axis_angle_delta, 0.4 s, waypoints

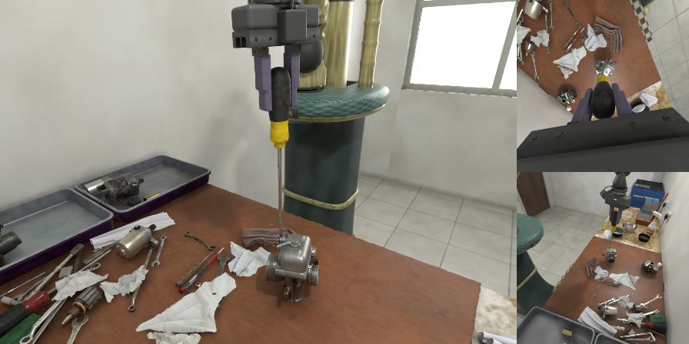R 552 244 350, -1 2 -100, -93 36 1, 33. Camera 924 500 437, -71 -57 -41, -61 79 -3

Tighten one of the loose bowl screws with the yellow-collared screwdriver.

position: -0.4 -0.1 0.0; rotation: 0.01 -0.03 1.00 53.6; gripper: 2.4
